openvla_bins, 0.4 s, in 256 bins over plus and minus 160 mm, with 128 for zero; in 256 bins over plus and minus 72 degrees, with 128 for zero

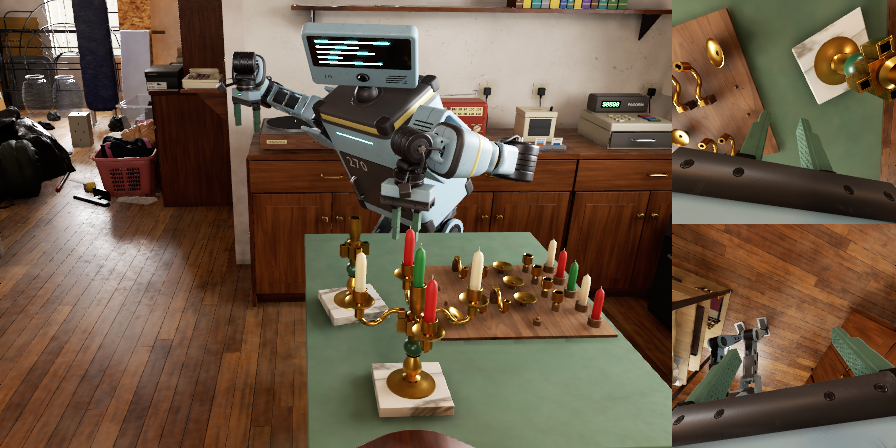R -302 -336 2052, -1 93 38, -63 -30 72, 110. L 155 25 1352, -2 93 37, -90 -18 39, 33. Base. Camera 702, 1 -93 -38

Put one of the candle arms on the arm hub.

128 128 128 128 128 128 255 194 164 133 128 104 118 61 128 128 128
